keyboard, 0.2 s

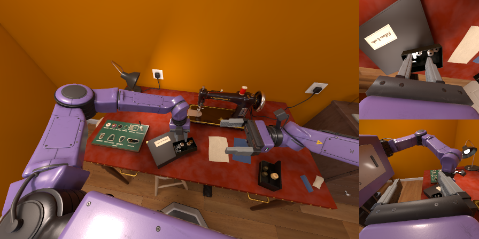R 155 363 226, -100 7 4, 4 -1 100, 94. L 10 588 352, 8 99 -14, 99 -9 -10, 36. Base. Camera 695, 0 78 63, 100 0 0

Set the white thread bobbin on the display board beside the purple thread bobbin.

L> d9 f10 s3 e2
